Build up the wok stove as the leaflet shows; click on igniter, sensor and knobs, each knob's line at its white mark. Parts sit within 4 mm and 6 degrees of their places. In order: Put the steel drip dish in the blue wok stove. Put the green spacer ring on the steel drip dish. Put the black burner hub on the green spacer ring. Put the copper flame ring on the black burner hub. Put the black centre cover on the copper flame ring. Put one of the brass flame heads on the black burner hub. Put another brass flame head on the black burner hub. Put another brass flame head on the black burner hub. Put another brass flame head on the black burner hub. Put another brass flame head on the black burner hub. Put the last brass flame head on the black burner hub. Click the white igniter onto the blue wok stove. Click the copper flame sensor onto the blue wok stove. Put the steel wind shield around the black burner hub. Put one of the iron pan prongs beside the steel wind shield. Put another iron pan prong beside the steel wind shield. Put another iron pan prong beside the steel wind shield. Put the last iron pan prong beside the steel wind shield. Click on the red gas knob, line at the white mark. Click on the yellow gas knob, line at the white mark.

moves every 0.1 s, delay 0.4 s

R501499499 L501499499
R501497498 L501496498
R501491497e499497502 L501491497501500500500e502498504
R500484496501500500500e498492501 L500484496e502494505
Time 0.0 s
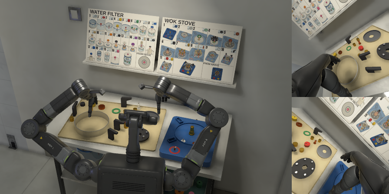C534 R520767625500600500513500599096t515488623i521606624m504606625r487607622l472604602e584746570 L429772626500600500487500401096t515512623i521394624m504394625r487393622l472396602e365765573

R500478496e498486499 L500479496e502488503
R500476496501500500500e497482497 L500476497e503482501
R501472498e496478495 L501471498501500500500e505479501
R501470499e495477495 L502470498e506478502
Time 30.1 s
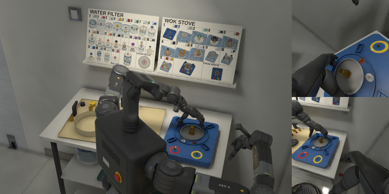C534 R603778549451586509537511592096t515488623i521606624m504606625r487607622l472604602e600743447 L563801625500600500401500510096t515524618i518384619m504418614r487409616l472394600e466729640

Lr500500495l500500494
L493495503499496500500t500494502i500506502
L483490510498491500500t500489501i500511502
L472487517498486500500t500489501i500512501e469493501
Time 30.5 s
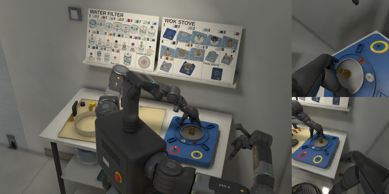C534 R603778549451586509537511592096t515488623i521606624m504606625r487607622l472604602e600743447 L563801626500600500401500510073t515512623i515394624m506456576r490460571l479461564e466729640

L465488521498483500500t500490499i500511497e461494500
L461491523497482500500t500491495i500510491e458498498
L459495525496480500500t500489488i500508489e457503496
L459497526497480499500t499495492e457503494
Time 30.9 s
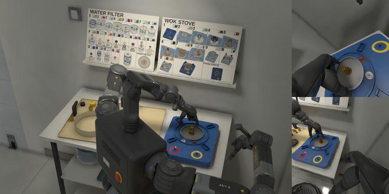C534 R603778549450586509537511592096t515488623i521606624m504606625r487607622l472604602e600743447 L560799628500600499400500502059t516504625i515403626m506456574r490460566l478461560e463729640

L458499526497479499500t499498494i500503494
L459499525497480499500t500499499i500501500
L458499525497480499500t500494497i500505499m500500498r500500498l501500499
L458499525497480499500t500498499i500501500m500500499r500500499l501500500
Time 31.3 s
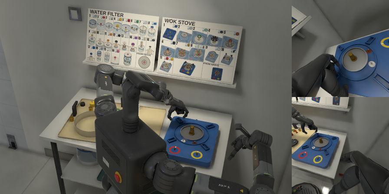C534 R603778549451586509537511592096t515488623i521606624m504606625r487607622l472604602e600743447 L544796638501600494403500476038t516490617i515417616m506456574r490460566l478461560e446728639

L458500524497480498500t500496499i500505498m500500499r500500498l500500499
L458500525497479498500t501493499i501506498m500500497r500500497l500500497
L458501525498479498500i501507498l501500497
L459500525498479498500t500504498i500495500m500500502r500500502l500500502
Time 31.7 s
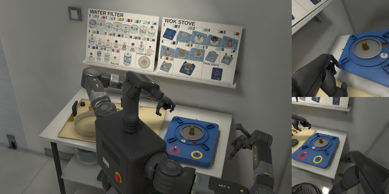C534 R603778550451586509537511592096t515488623i521606624m504606625r487607622l472604602e600743447 L528796648505599491413500450033t515486613i515421613m506456573r490460565l479461559e429731635

L459501524498480498500t499506498i499493500r500500502l500500502
L459502524498480498500r500500502
L459502524499480498500r500500501l500500501
L458502525499479497500t500501500
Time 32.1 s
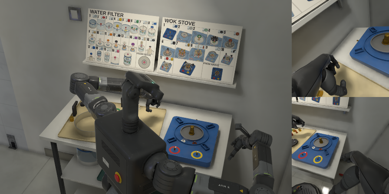C534 R602778549451586509537511592096t515488623i521606624m504606625r487607622l472604602e600743447 L511797659511599490431500427024t516480612i516427611m506456571r490460563l479461557e415734628

L459503525499479497500
L459503524499480497500e485507483
L459503524499480497500e486507485
L459503524499480497500e488507486
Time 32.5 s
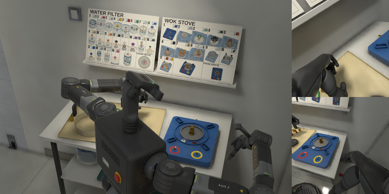C534 R602778549451586509537511592096t515488623i521606624m504606625r487607622l472604602e600743447 L495798669518598491455500411034t515487610i515420611m506456574r490460566l478461559e405736621

L458505524500479498500
L460506524500479497500
L460510524500480497500
L464519521501482497500
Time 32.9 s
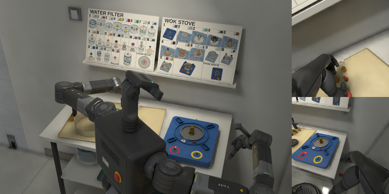C534 R602778549451587509537511592096t515488623i521606624m504606625r487607622l472604602e600743447 L478799679524597495481500402034t515487610i515420611m506456574r490460566l478461560e398739614

L472530516501485498500e501506500
L480538511501489499500
L487538508501493499500
L493532505501496500500e510495512
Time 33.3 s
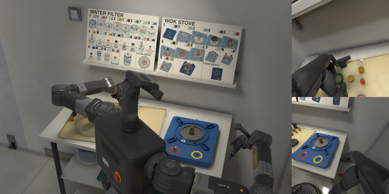C534 R602778549451587509537511592096t515488623i521606624m504606625r487607622l472604602e600743447 L462803689529596502510499400034t515487610i515420611m506456574r490460566l478461560e394740610

L496527502500498500500e512489515
L498518500500499500500
hold
hold
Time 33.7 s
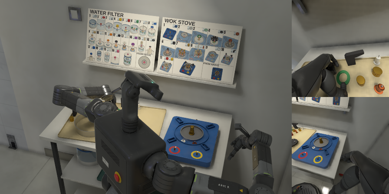C534 R602778550451587509537511592096t515488623i521606624m504606625r487607622l472604602e600743447 L454818694530595507523500403034t515487610i515420611m506456574r490460566l478461560e396741612

hold
hold
hold
hold
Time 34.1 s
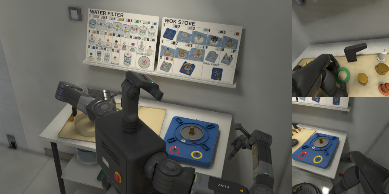C534 R602778549451586509537511592096t515488623i521606624m504606625r487607622l472604602e600743447 L454824695530595508524500403034t515487610i515420611m506456574r490460566l478461560e399739616

L501499499
L502499499
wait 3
L500502499
L500505499500499501500
L500507499e506495507
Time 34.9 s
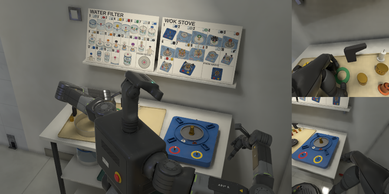C534 R602778549451587509537511592096t515488623i521606624m504606625r487607622l472604602e600743447 L454824695530595508524500403034t515487610i515420611m506456574r490460566l478461560e400739616

L501506499
L500504499
L500502499
hold
hold
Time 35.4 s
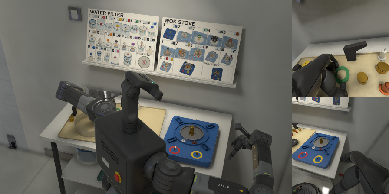C534 R602778549451587509537511592096t515488623i521606624m504606625r487607622l472604602e600743447 L454826694529595508525500403034t515487610i515420611m506456574r490460566l478461560e401738618

L500502500t501498497i501502496
L500503500t501495497i501505497
L500503500e504496505
L501501500t500496499i500501499
L500501499t499498500i500502499m500500499l501500499
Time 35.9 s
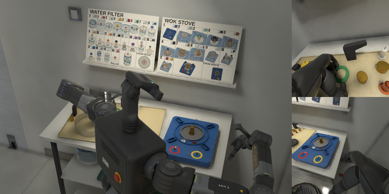C534 R602778549451587509537511592096t515488623i521606624m504606625r487607622l472604602e600743447 L454827694530595508525500403034t515487610i515420611m506456574r490460566l478461560e402738618

Lt499497500i500504499m500500497r500500497l501500497
hold
Lm500500497r500500497l501500497
L500501499m500500497r500500497l501499497
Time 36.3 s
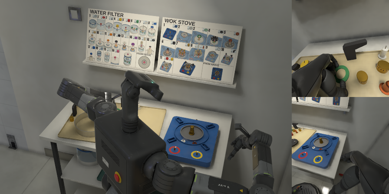C534 R602778549451587509537511592096t515488623i521606624m504606625r487607622l472604602e600743447 L454828694529595508525500403029t517483607i516422608m506456574r490460566l478461560e403736619

hold
Lm500500497r500500497l500500498
L500500499m500500497r500499497l500499498
L500498499e500496502
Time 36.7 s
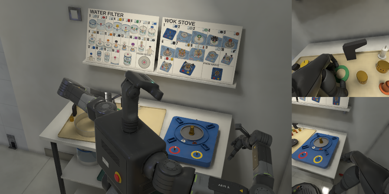C534 R602778549451586509537511592096t515488623i521606624m504606625r487607622l472604602e600743447 L454828694529595508525500403029t517483607i516422607m506456571r490460563l479461557e403736619

L500496499m500500497e499495501
L500494499t500496499i501505499m500499498r500499499l500499499e498496499
L502488499500501500500e495498496
L504481497e492498494
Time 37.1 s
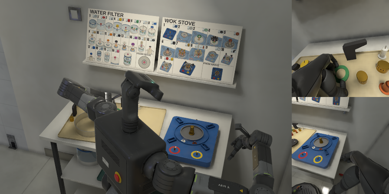C534 R602778549451586509537511592096t515488623i521606624m504606625r487607622l472604602e600743447 L454828694529595508525500403029t516483607i516422607m506456567r490460559l479460554e403736619

Re500499499 L508474495500502500500e491496491
L514470491500504500500
L522468486500507500500
L532467481500510500500
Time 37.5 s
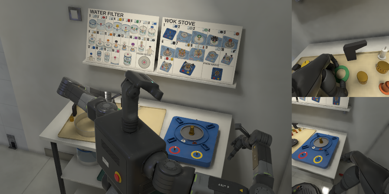C534 R602778550451587509537511592096t515488623i521606624m504606625r487607622l472604602e600743447 L454826694529595508525500403029t516483607i516422608m506456565r490458558l479459552e402735619

L540474476500512500500
L546481472499514500500
L551487469499515500500
L552489469499516500500
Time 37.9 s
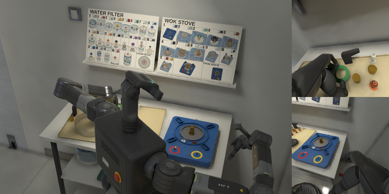C534 R602778549451586509537511592096t515488623i521606624m504606625r487607622l472604602e600742447 L459815691530595506520500402029t516483607i516422608m506455565r490458558l479459552e398734615

L551490469500516499500
L551490469500515499500
L551490468499515500500
L551491469499515500500
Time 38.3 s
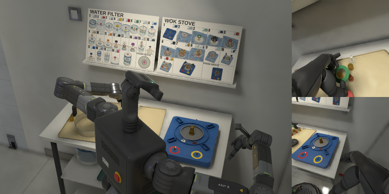C534 R602778549451587509537511592096t515488623i521606624m504606625r487607622l472604602e600742447 L474807682530595501504500400029t516483607i516422608m506455565r490458558l479459552e399733616

L552491469499516500500
L552492468500516500500
L552492468500516500500
L551494468500516500500e536500521
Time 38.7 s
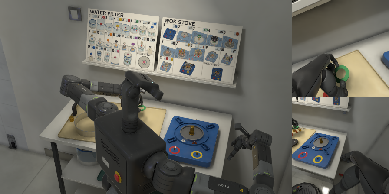C534 R602778549451587509537511592096t515488623i521606624m504606625r487607622l472604602e600742447 L497803668530595493481499402029t516483607i516422608m506455565r490458558l479459552e406733622

L551494469499515499500
L552493469499515499500
L551495468499515500500
L552495468500516500500
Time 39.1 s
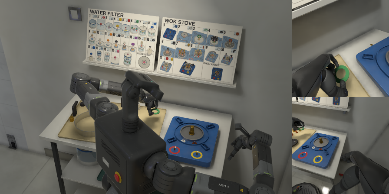C534 R602778550451587509537511592096t515488623i521606624m504606625r487607622l472604602e600742447 L517800655527595487460499409029t516483607i516422608m506455565r490458558l479459552e417734630

L550495469500515500500
L546496471500514500500
L542497474500513500500e542496505
L536500477500511499500
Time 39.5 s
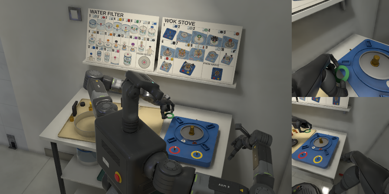C534 R603778549451587509537511592096t515488623i521606624m504606625r487607622l472604602e600742447 L537798643524595480441498419029t516483607i516422608m506455565r490458558l479459552e434734637

L529503481500509499500
L521509486500506500500
L513509492500504500500
L505506496
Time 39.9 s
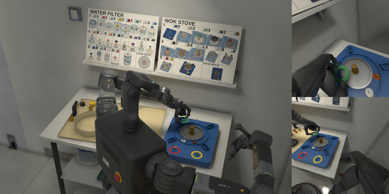C534 R603778550451586509537511592096t515488623i521606624m504606625r487607622l472604602e600743447 L556798631519595475426497432029t516483607i516422608m506455565r490458558l479459552e453734640

hold
hold
hold
hold
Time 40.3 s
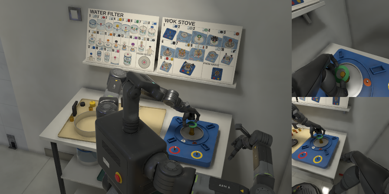C534 R603778549451586509537511592096t515488623i521606624m504606625r487607622l472604602e600743447 L566801625516595474420497440029t516483607i516422608m506455565r490458558l479459552e463735640

hold
hold
L498499500
hold
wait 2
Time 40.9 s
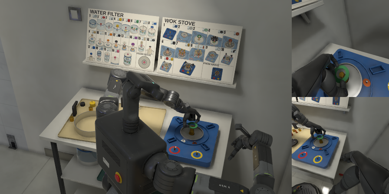C534 R603778549451586509537511592096t515488623i521606624m504606625r487607622l472604602e600743447 L566801625516595473420497440029t516483607i516422608m506455565r490458558l479459552e463735640

L500501499
L501504499499500500500
L500511499
L499516500
L499519500t501496499i500505499r499499499
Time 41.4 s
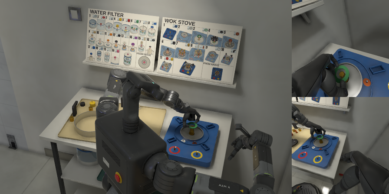C534 R603778549451586509537511592096t515488623i521606624m504606625r487607622l472604602e600743447 L566801625516595473420497440029t516483607i516422608m506455565r490458558l479459552e463735640

L500517499500500500500
L499515499
L499512499
L499507500
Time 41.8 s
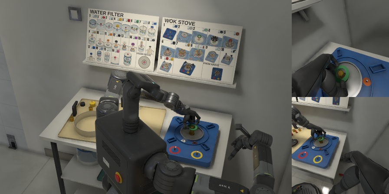C534 R603778549451586509537511592096t515488623i521606624m504606625r487607622l472604602e600743447 L566805625516595472420496440029t516483607i516422608m506455565r490458558l479459552e464737640

hold
hold
hold
hold
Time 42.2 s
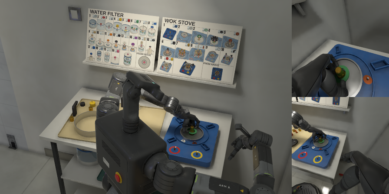C534 R603778549451586509537511592096t515488623i521606624m504606625r487607622l472604602e600743447 L566812625516595472420496440029t517483607i516422608m506455565r490458557l478459552e465741640

L499500499
L499502500
L499504500
L499505500
L499505499e503500499
L499504499
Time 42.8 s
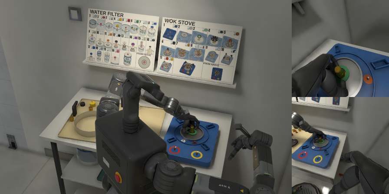C534 R603778549451586509537511592096t515488623i521606624m504606625r487607622l472604602e600743447 L566813625516595472420496440029t517483607i516422608m506455565r490458557l478459552e465741640

L499503499
hold
R500498500 L499498500
L499498499
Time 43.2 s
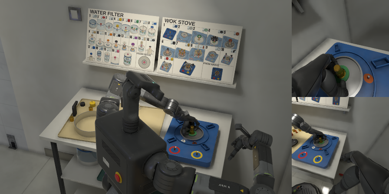C534 R603778549451586509537511592096t515488623i521606624m504606625r487607622l472604602e600743447 L566815625516595472420496440029t517483607i516422608m506455565r490458557l478459552e465742639

Lt499495498
hold
hold
R499499499
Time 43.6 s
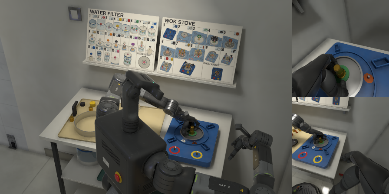C534 R603778549451586509537511592096t515488623i521606624m504606625r487607622l472604602e600742447 L566815625516595473420497440030t518483607i516422607m506455565r490458557l478459552e465742639

Lt499498499i500504499
L500498500t500499500i500501500
Lt500501500i500499501
L500497499t500502501i499498503
L499496499t500503501i499497504
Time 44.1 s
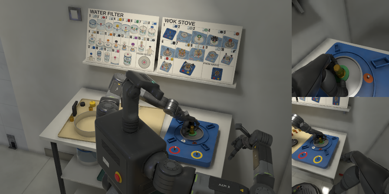C534 R603778549451586509537511592096t515488623i521606624m504606625r487607622l472604602e600742447 L566815625516595473420496440029t517482607i516422608m506455565r490458557l478459552e465741639

L499495499t499504503i499497505
L498494500t500503503i500497505
L497489500i500497505
L493484500500502501500t500501501
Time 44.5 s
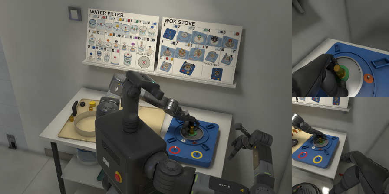C534 R603778549451586509537511592096t515488623i521606624m504606625r487607622l472604602e600742447 L566815625516595472420496440031t517483607i516421609m506455565r490458557l478459552e465741639

L485482500501504501500t499502502i500501498m500501504r500502503l500502502
L476484501502506502500m500500506r501503504l500502503
L468487502503508502500m500500506r500501506l500501502
L465489502504509503500t499500500m500500505r500500505l501501505
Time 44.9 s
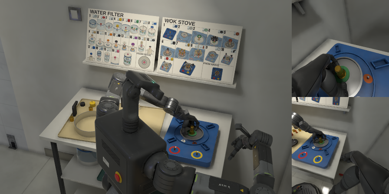C534 R603778549451586509537511592096t515488623i521606624m504606625r487607622l472604602e600742447 L566812625516595472420496440037t517487610i515416616m506455565r490458557l478459552e464740640

L465493501503509503500t499500500m500501504
L472495501502507502500r500500502
L484498500501504501500r500500502l500500502
hold
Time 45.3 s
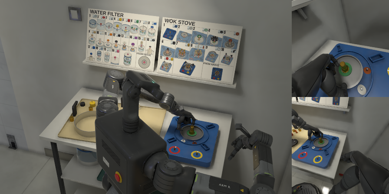C534 R603778549451586509537511592096t515488623i521606624m504606625r487607622l472604602e600742447 L557806626512596474416496446037t516489612i515418614m506456570r490460561l478460554e456736640

L500499499
hold
hold
Lt500503502i500495501m500499503
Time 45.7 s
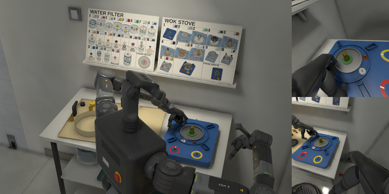C534 R603778549451586509537511592096t515488623i521606624m504606625r487607622l472604602e600742447 L546804627507597476411496454037t515489612i515418614m506457574r490460565l479461559e446735639

Lt501515507i501481502m499491520r500500508l501501503
Lt501531505i503465499m498462539r498482537l500496524
Lt500541493i506464494m498432534r495443547l495467544
Lt498532487i505477492m499424511r496422530l490426529
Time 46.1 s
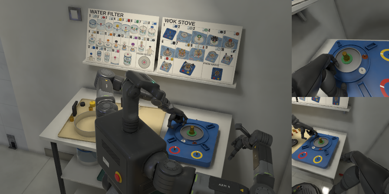C534 R603778549451586509537511592096t515488623i521606624m504606625r487607622l472604602e600742447 L546804627507597476411495455037t515489612i515417614m506457574r490460566l479461560e446735639

Li503487493r500429500l489424503
Lt500505495m500478492l496451482
Lr502485492l501484488
L498499499r500495497l502495494
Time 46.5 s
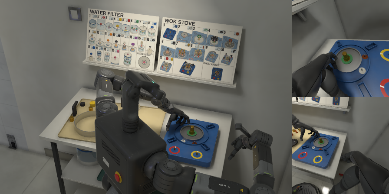C534 R603778549451586509537511592096t515488623i521606624m504606625r487607622l472604602e600742447 L546804627507597476411495455096t516527615i519379612m504405617r487425613l475445599e446735639

L490499500501502501500t500500499l501496495
L478498501503505501500l499495494
L465498502504508502500l499497496e470494494
L457499502505511502500
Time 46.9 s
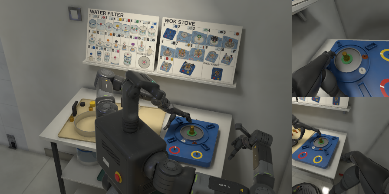C534 R603778549451586509537511592096t515488623i521606624m504606625r487607622l472604602e600742447 L546804627507597476411495455096t515537607i521371607m504370608r488371605l470380590e446735639

L451502502505512503500
L447505502505513503500
L445508503506514503500
L446509503506514502500
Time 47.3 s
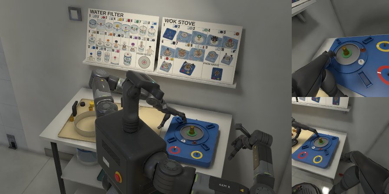C534 R603778549451586509537511592096t515488623i521606624m504606625r487607622l472604602e600742447 L536804628503598480408495461096t515536606i521371607m504370608r487369604l469375584e439734638

L448509502506513502500
L451509502506512502500
L458509502505511502500
L464508502504509502500
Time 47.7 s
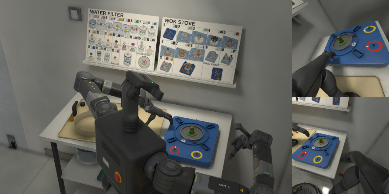C534 R603778549451586509537511592096t515488623i521606624m504606625r487607622l472604602e600742447 L515807629497599488402495479096t515536606i521371607m504370608r487369604l469375583e420734632

L470508501503508501500
L476506501503506501500
L485504501502504501500
hold
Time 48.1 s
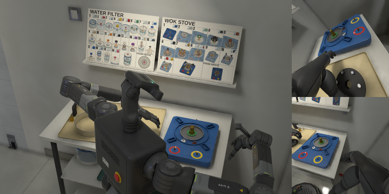C534 R602778549451586509537511592096t515488623i521606624m504606625r487607622l472604602e600742447 L497811631494600496400494494096t515536606i521371607m504370608r487369604l469375583e405735621

hold
L501500499500500500500
hold
L500499499
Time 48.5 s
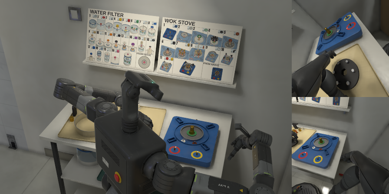C534 R602778549451586509537511592096t515488623i521606624m504606625r487607622l472604602e600742447 L488813631493600500400493501096t515536606i521371607m504370608r487369604l469375583e398734615

L500500500
L501503500
L501509499
L501516499
L500520499
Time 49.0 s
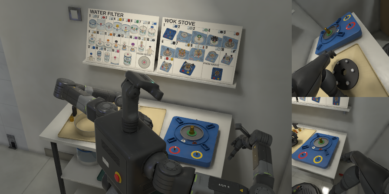C534 R602778549451586509537511592096t515488623i521606624m504606625r487607622l472604602e600742447 L488813631493600500400493501096t515536606i521371607m504370608r487369604l469375583e398734615

L500519499
L501514500
hold
hold
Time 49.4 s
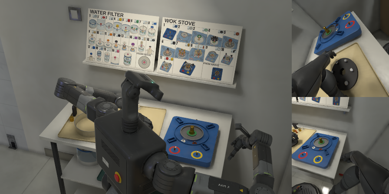C534 R602778549451587509537511592096t515488623i521606624m504606625r487607622l472604602e600742447 L488817631493600500400493501096t515536606i521371607m504370608r487369604l469375583e400734617

hold
L500499499
hold
Lt500496505i500504504m500504504r500504504l501503504
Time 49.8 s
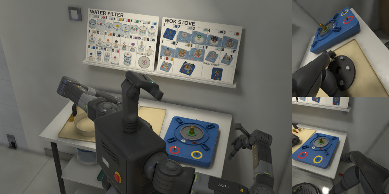C534 R602778549451587509537511592096t515488623i521606624m504606625r487607622l472604602e600742447 L488823631493600500400493501096t515536606i521371607m504370608r487369604l469375583e402734619

Lt500490509i500510509m500510509r500510509l503508509
Lt500489509i500511509m500512510r500512510l503509510
Lt500490507i500512509m500513509r500513509l502508508
Lt500493504i500499499m500499498r500513508l500509508
Lt500495503r500512507l500510508
Lt500496502r500512504l500510507
